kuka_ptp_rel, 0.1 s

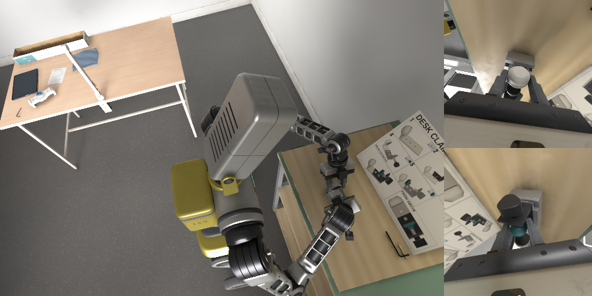R joints 17 16 -25 118 -149 87 119, 446 -65 77, 44 43 -79, -87 -4 -50, 34. L joints 53 22 -59 94 -112 83 151, 446 -2 77, 2 -42 -91, 100 3 0, 44. Torso joints 458. Base. Camera 42 -331 1106, 0 52 -86, 97 -20 -11

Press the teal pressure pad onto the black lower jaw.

R: PTP_REL {A1 -0.04, A2 0.21, A3 0.25, A4 0.01, A5 0.27, A6 -0.03, A7 -0.17}
R: GRIP(0.3)
L: GRIP(33.3)
